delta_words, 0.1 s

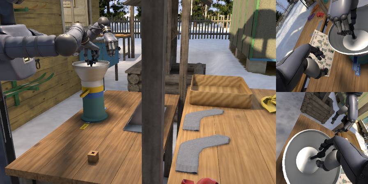R -283 257 1448, 0 100 1, 52 -1 86, 32, tips 14 23 124, 24 70 125, 6 71 125, -10 40 63, -22 40 57. L -182 228 1591, 5 100 3, -48 0 88, 34, tips 15 -22 124, 23 -72 126, 6 -71 125, -10 -40 66, -21 -40 59. Base. Camera 614, 0 29 96, 100 1 0

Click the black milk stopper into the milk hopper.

R right 0 open 1t500500500i500500500m500500500r500500503l501500502 L right 0 open 1t500500500m500500500r500500500l500500500 B500500500
